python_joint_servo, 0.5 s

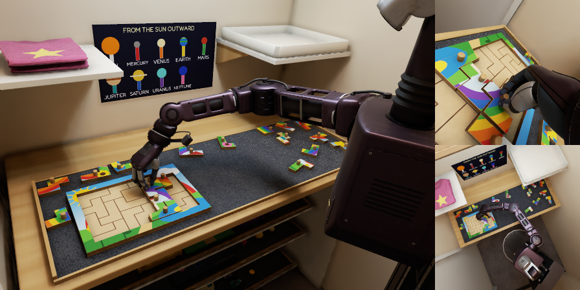R joints 81 26 -94 67 108 -50 -36, 580 -29 43, -5 -1 -100, 36 93 -3, 6, tips 12 30 105, 20 48 106, 5 49 105, -9 34 52, -18 34 47. Torso joints 630. Base. Camera 132 523 572, 36 -79 -49, -89 -45 7
arm.servo_j([1.409, 0.455, -1.636, 1.177, 1.880, -0.878, -0.627])
arm.gripper.move(0.006)
arm.move_thumb(0.012, 0.030, 0.105)
arm.move_index(0.020, 0.048, 0.106)
arm.move_middle(0.005, 0.049, 0.105)
arm.move_ring(-0.009, 0.034, 0.052)
arm.move_little(-0.018, 0.034, 0.047)
torso.move(0.630)
base.move(0.000, 0.000, 0.000)

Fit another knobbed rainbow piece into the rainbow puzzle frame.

arm.servo_j([1.398, 0.457, -1.637, 1.178, 1.874, -0.870, -0.630])
arm.gripper.move(0.008)
arm.move_thumb(0.012, 0.028, 0.105)
arm.move_index(0.020, 0.050, 0.106)
arm.move_middle(0.005, 0.051, 0.105)
arm.move_little(-0.017, 0.034, 0.048)
